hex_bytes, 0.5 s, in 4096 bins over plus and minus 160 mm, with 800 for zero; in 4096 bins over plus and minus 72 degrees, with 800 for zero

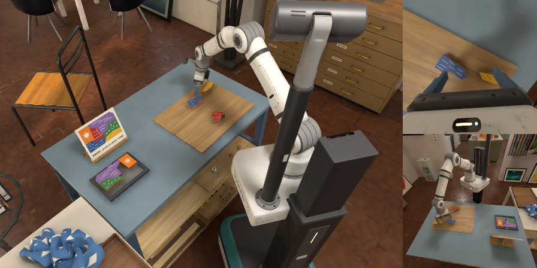R -18 1051 1296, -14 99 7, 17 -5 98, 108. Base. Camera 1138, 0 74 67, 100 0 0

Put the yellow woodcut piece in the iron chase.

692B318D782B7309B4055800800800
